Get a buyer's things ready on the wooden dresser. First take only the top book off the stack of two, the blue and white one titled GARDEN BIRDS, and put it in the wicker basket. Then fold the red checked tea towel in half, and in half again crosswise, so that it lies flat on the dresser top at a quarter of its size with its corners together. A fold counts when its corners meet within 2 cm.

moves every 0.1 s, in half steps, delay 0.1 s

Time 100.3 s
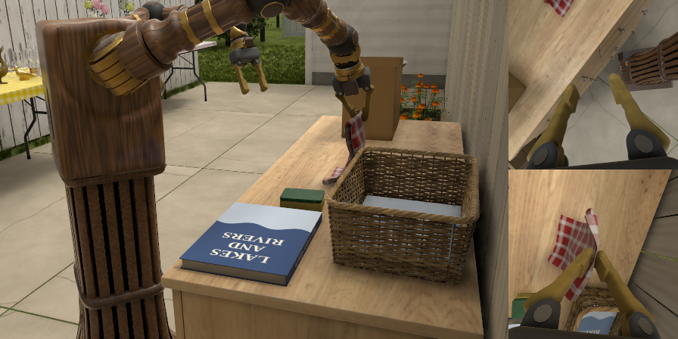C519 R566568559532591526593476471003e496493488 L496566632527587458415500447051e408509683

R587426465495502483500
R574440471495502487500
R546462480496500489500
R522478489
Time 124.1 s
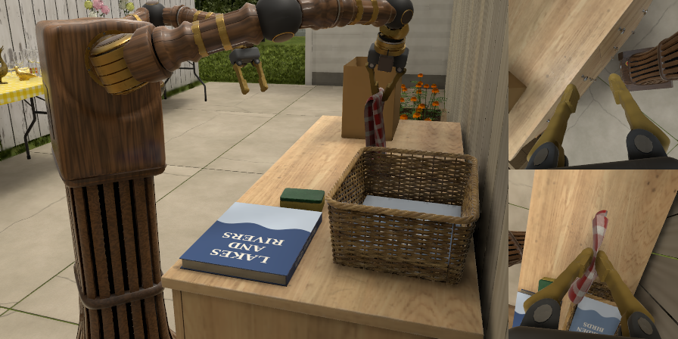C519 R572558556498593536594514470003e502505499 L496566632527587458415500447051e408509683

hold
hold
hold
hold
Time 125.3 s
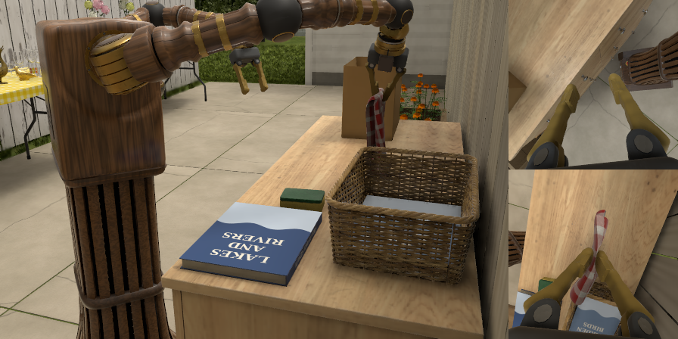C519 R572558556498593536594514470003e502505499 L496566632527587458415500447051e408509683

hold
hold
hold
hold
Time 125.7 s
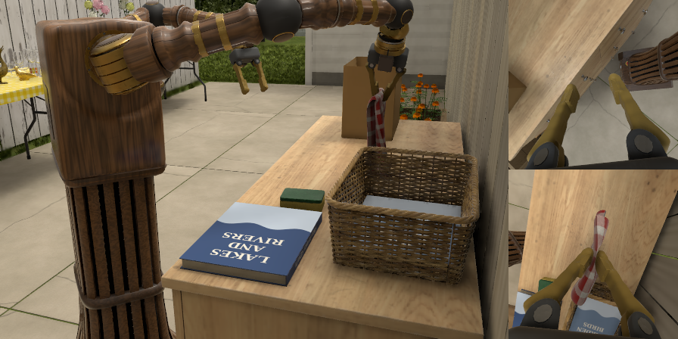C519 R572558556498593536594514470003e502505499 L496566632527587458415500447051e408509683

hold
hold
hold
hold
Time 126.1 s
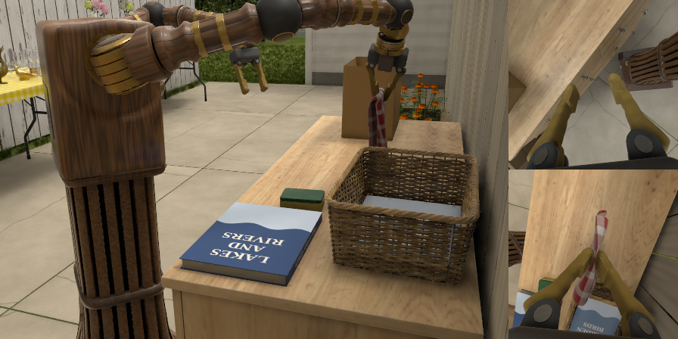C519 R572558556498593536594514470003e502505499 L496566632527587458415500447051e408509683

hold
hold
hold
hold
hold
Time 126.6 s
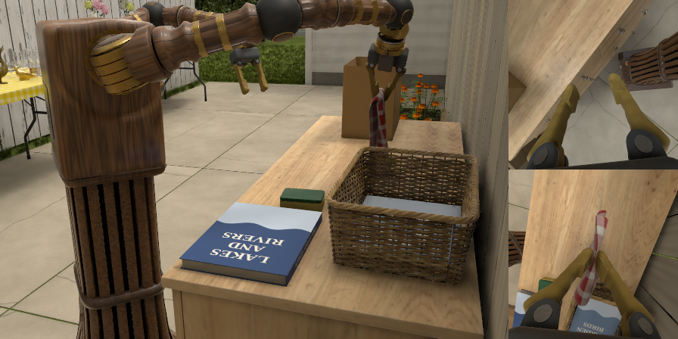C519 R572558556498593536594514470003e502505499 L496566632527587458415500447051e408509683

hold
hold
hold
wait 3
R498498494495502487500
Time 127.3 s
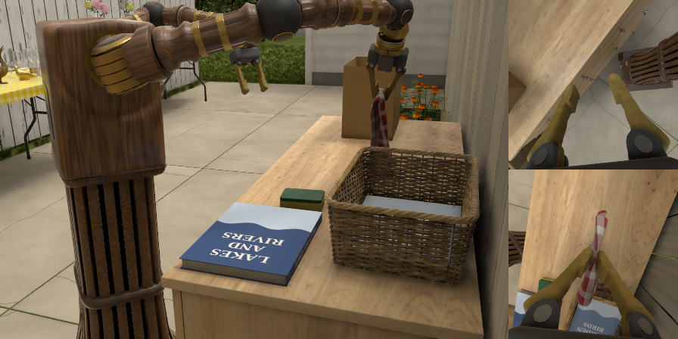C519 R572558556497593536594514470003e502505499 L496566632527587458415500447051e408509683

R503498492492500473500
R508496493489500461500
R510496492488500458500
R512494491488502458500
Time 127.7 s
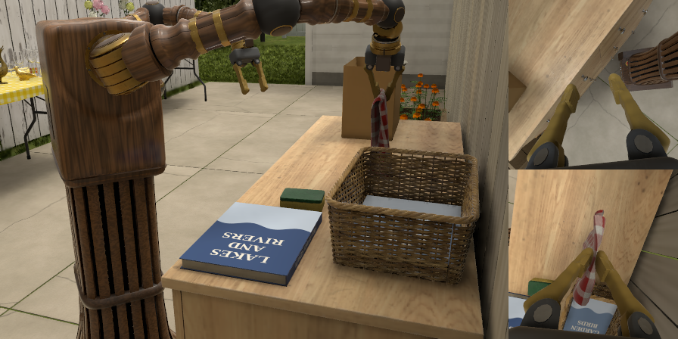C519 R574558556513594531595496470003e500501494 L496566632527587458415500447051e408509683

R512496493488500458500
R512494493488500458500
R510494494488500459500
R504494494493500471500
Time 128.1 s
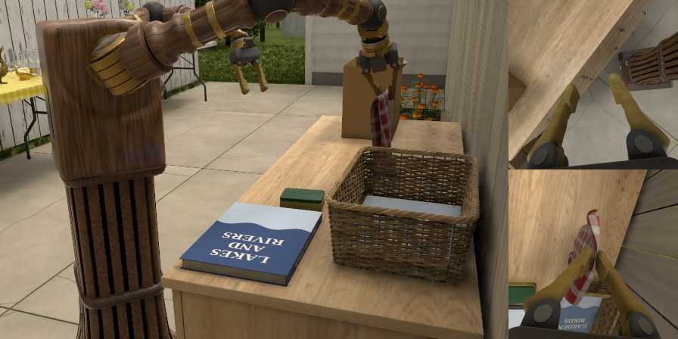C519 R577558555535590524591472471003e497495490 L496566632526587458415500447051e408509683

hold
hold
hold
R495498498
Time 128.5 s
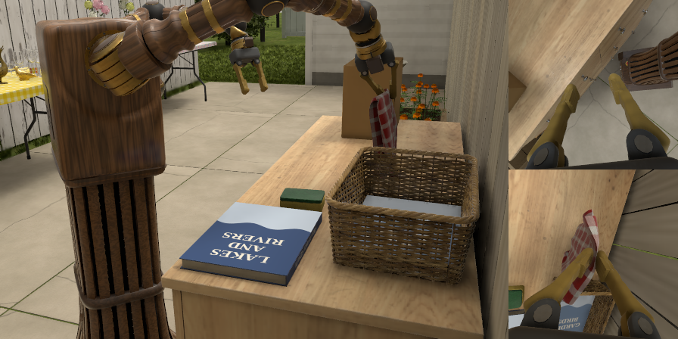C519 R578558555541588523589466471003e496493489 L496566632527587458415500447051e408509683

hold
hold
hold
hold
R497498499
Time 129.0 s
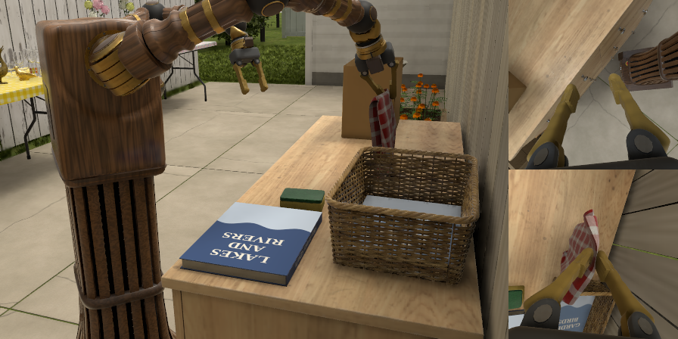C519 R578558555541588523589466471003e497493489 L496566632527587458415500447051e408509683

Re515518539
hold
R495496498
hold
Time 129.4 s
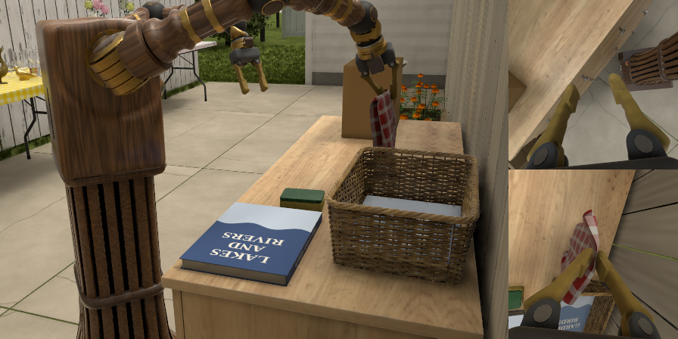C519 R578558555541588523589466471003e496492490 L496566632527587458415500447051e408509683

hold
R494498496
hold
hold
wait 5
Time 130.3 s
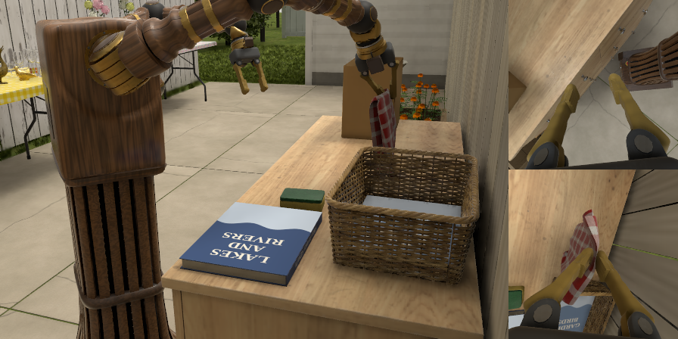C519 R578558555541588523589466471003e496492490 L496566632527587458415500447051e408509683

hold
hold
hold
hold
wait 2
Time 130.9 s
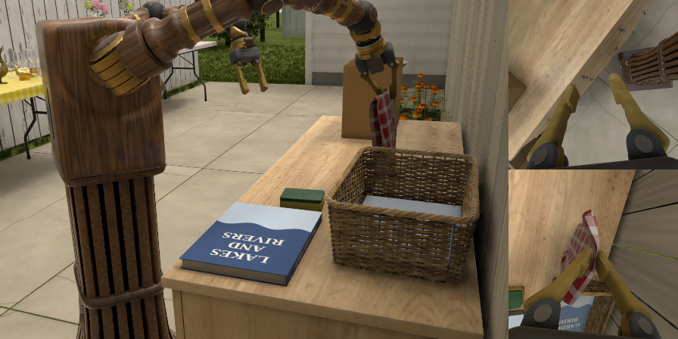C519 R578558555541588523589466471003e496492490 L496566632527587458415500447051e408509683

hold
hold
hold
hold
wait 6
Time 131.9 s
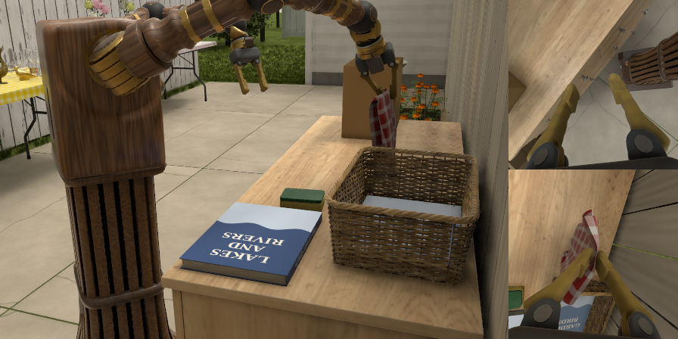C519 R578558555541588523589466471003e496492490 L496566632527587458415500447051e408509683

hold
hold
hold
hold
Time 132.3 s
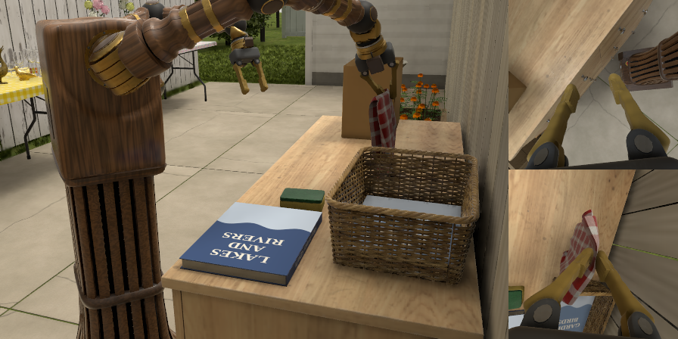C519 R578558555541588523589466471003e496492490 L496566632527587458415500447051e408509683

hold
hold
hold
hold
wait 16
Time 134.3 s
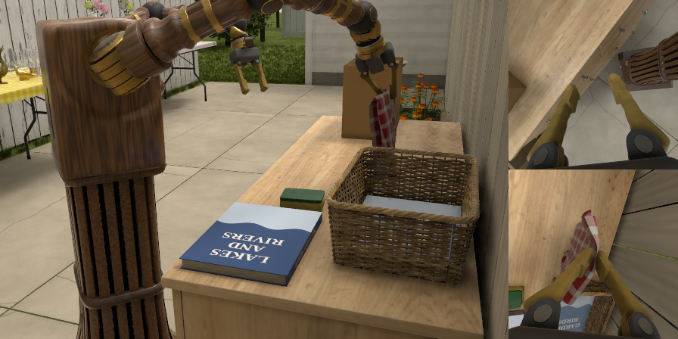C519 R578558555541588523589466471003e496492490 L496566632527587458415500447051e408509683

hold
hold
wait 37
R495494498514494497500
R494492496528490493500
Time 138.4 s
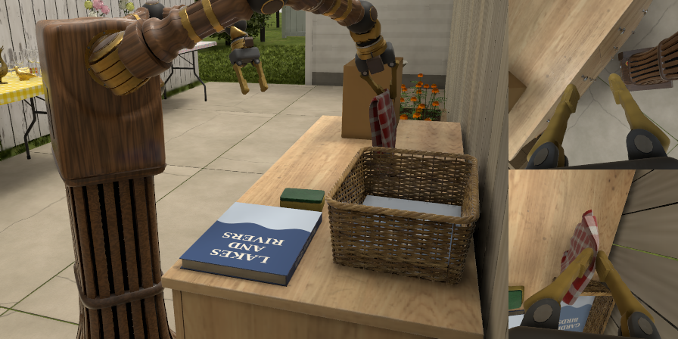C519 R578558555541588524590466471003e496492489 L496566632527587458415500447051e408509683

R495490493540486493500
R495488493542486492500
R495490493532488494500
hold
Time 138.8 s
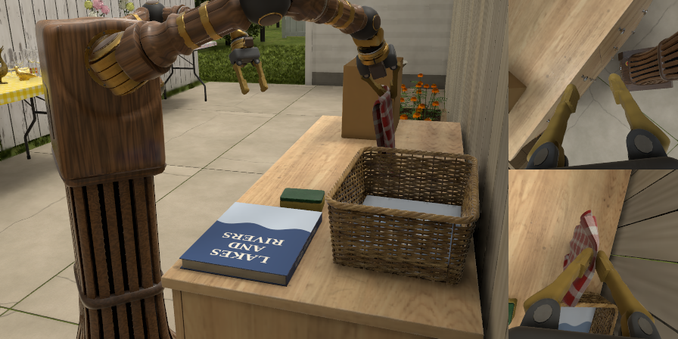C519 R578557554542579546590469471003e496498477 L496566632527587458415500447051e408509683

hold
hold
hold
hold
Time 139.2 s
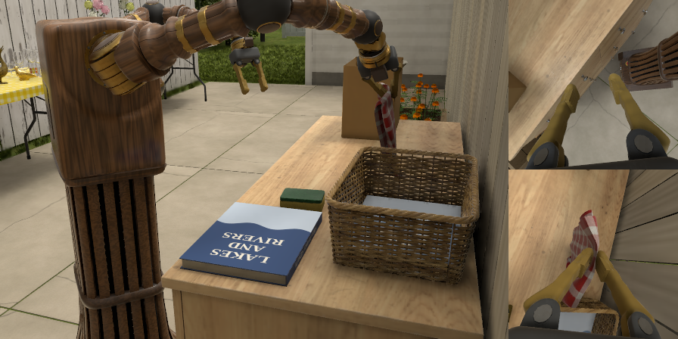C519 R578556554542577549591469472003e495500476 L496566632527587458415500447051e408509683

hold
hold
hold
hold
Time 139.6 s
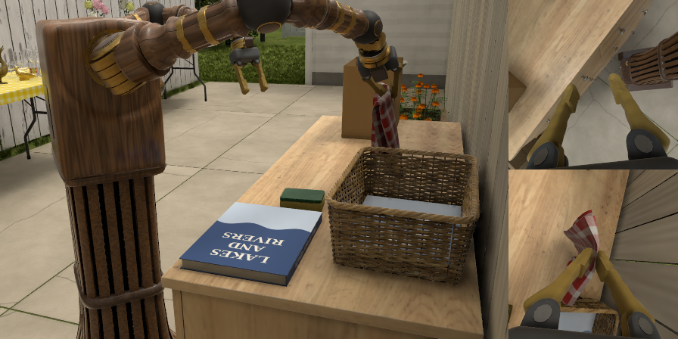C519 R578557554542577549591469472003e495500476 L496566632527587458415500447051e408509683

hold
hold
hold
hold
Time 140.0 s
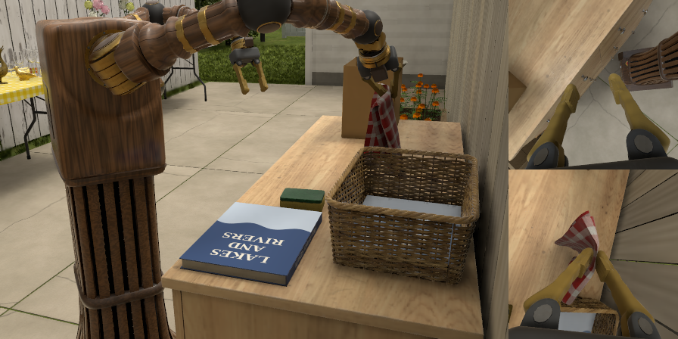C519 R578557554542577549591469472003e495500476 L496566632527587458415500447051e408509683

hold
hold
hold
hold
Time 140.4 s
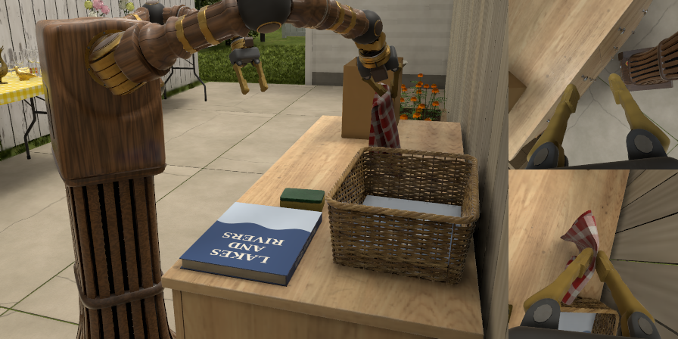C519 R578557554542577549591469472003e495500476 L496566632527587458415500447051e408509683

hold
hold
hold
hold
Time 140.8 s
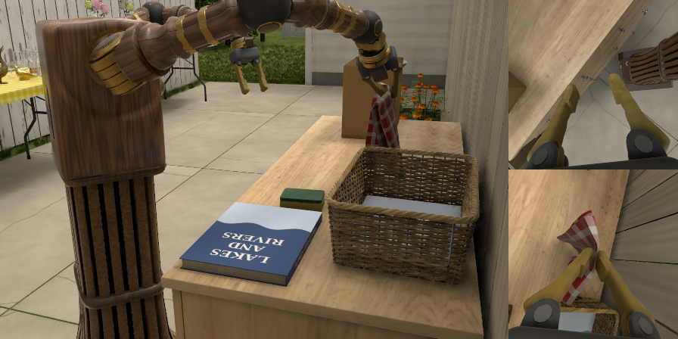C519 R578557554542577549591469472003e495500476 L496566632527587458415500447051e408509683

hold
hold
hold
hold
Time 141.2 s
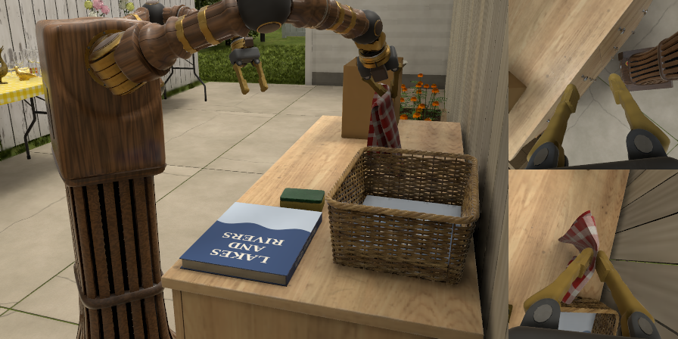C519 R578557554542577549591469472003e495500476 L496566632527587458415500447051e408509683

hold
hold
hold
hold
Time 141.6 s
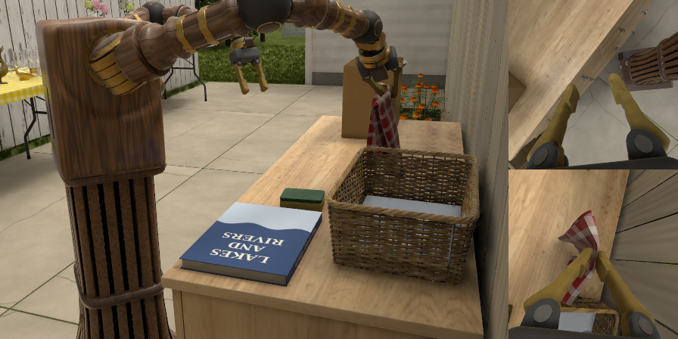C519 R578557554542577549591469472003e495500476 L496566632527587458415500447051e408509683

hold
hold
hold
hold
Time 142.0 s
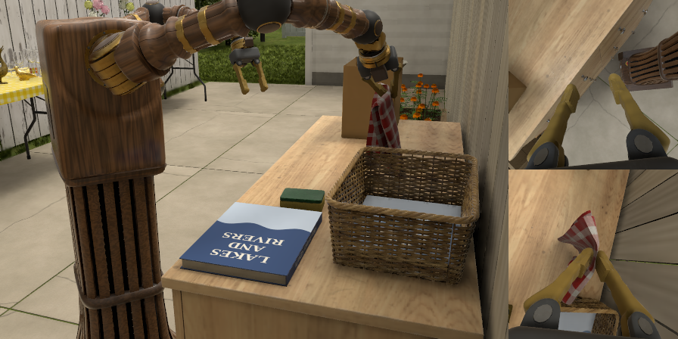C519 R578557554542577549591469472003e495500476 L496566632527587458415500447051e408509683

hold
hold
hold
hold
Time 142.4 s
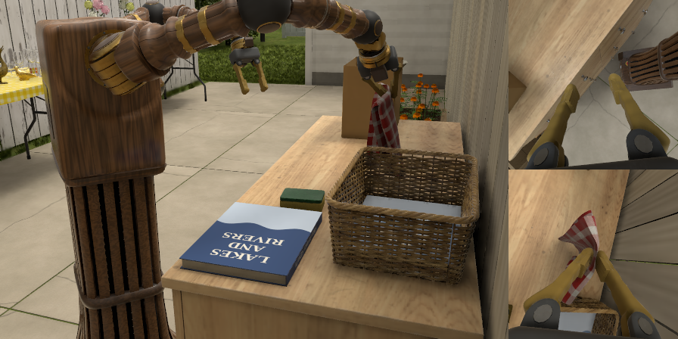C519 R578557554542577549591469472003e495500476 L496566632527587458415500447051e408509683

hold
hold
hold
hold
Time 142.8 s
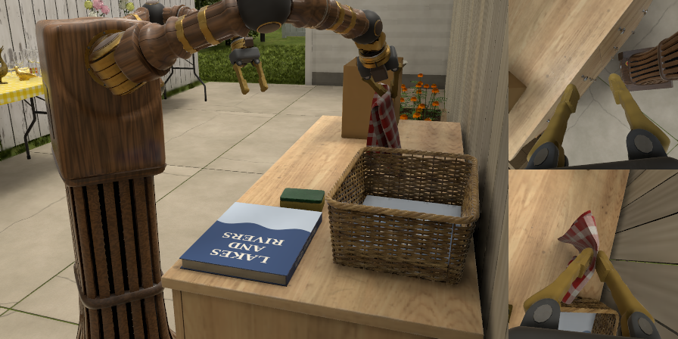C519 R578557554542577549591469472003e495500476 L496566632527587458415500447051e408509683

hold
hold
hold
hold
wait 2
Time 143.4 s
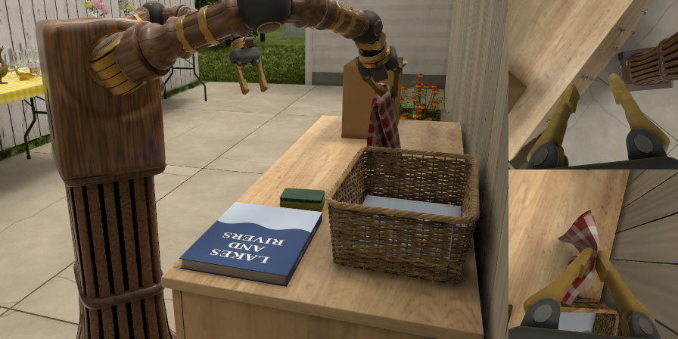C519 R578557554542577549591469472003e495500476 L496566632527587458415500447051e408509683

hold
hold
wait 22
R493498498492504507500
R493500498484506515500
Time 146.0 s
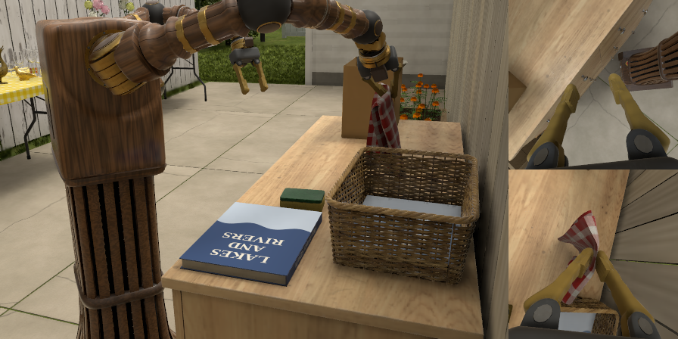C519 R578557554542577548591469472003e496499476 L496566632527587458415500447051e408509683

R492500501477506522500
R491502499473506524500
R491502499473506524500
R490502497473508524500
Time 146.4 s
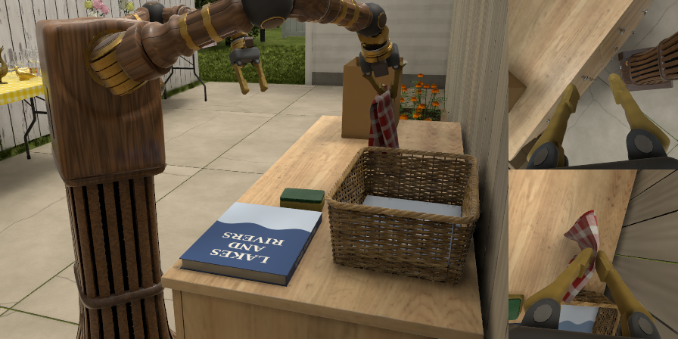C519 R578557555533587537593476472003e498497485 L496566632527587458415500447051e408509683

R490500497475508525500
R490500497475508525500
R490500496475508525500
R484504498475506523500
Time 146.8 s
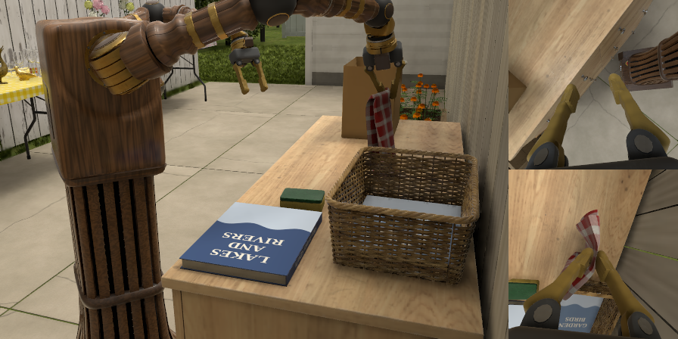C519 R577558555521595523595486471003e500498498 L496566632527587458415500447051e408509683

R482502498481504516500
R482502498
hold
hold
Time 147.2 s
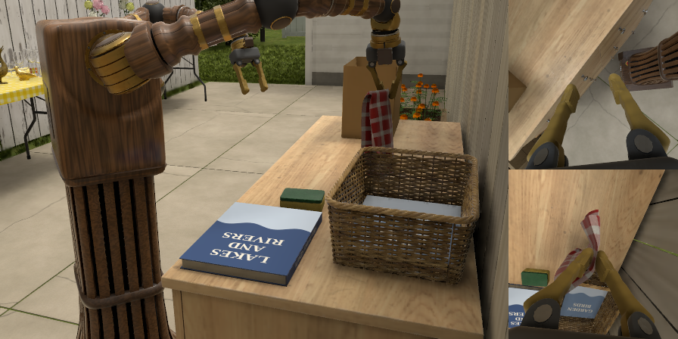C519 R577558555513598514595491470003e501500505 L496566632527587458415500447051e408509683

hold
hold
hold
R486502497
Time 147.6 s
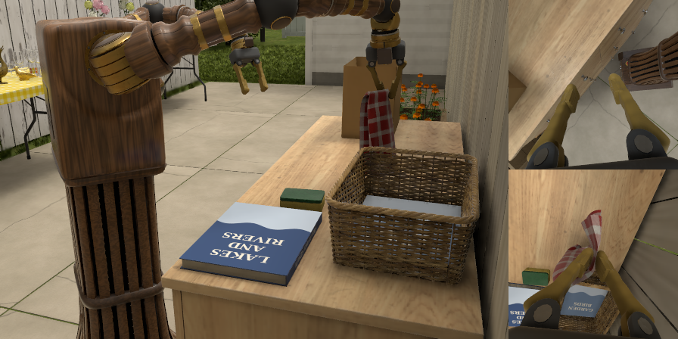C519 R577558555513598513595491469003e501500505 L496566632527587458415500447051e408509683

hold
hold
hold
hold
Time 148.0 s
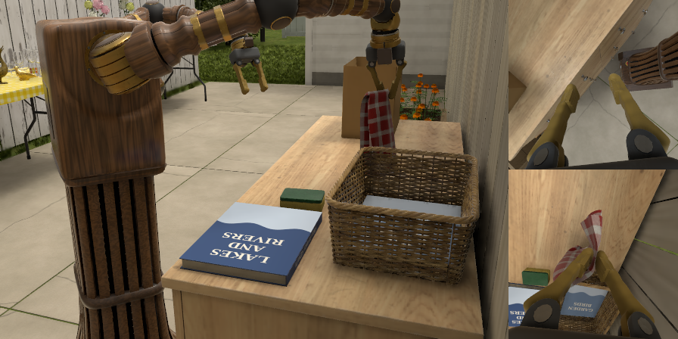C519 R577558555513598513595491469003e501500505 L496566632527587458415500447051e408509683

hold
hold
hold
hold
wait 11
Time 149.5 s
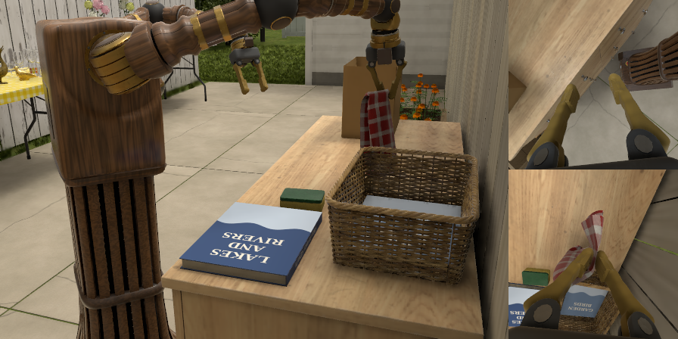C519 R577558555513598513595491470003e501500505 L496566632527587458415500447051e408509683

hold
hold
hold
hold
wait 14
